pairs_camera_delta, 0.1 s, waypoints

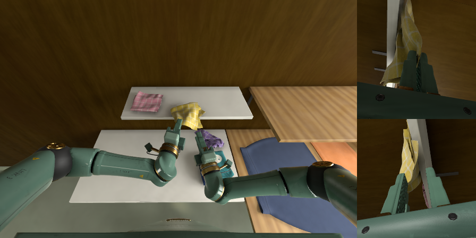R 85 76 603, -24 -80 55, 1 57 82, 29. L 4 16 586, 26 -71 65, 1 -67 -74, 3. Base. Head 0 48. Camera 1644, 0 -67 -74

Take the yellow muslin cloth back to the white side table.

R: position x=-4 y=-6 z=-3 rotation rx=-2.5 ry=+0.0 rz=+0.0 | L: position x=-2 y=-2 z=-2 rotation rx=+0.5 ry=+0.3 rz=+0.4 grip=-3 | base forward=+0 left=+0 turn_left=+0.0 | head pan=-0.2 tilt=+0.0
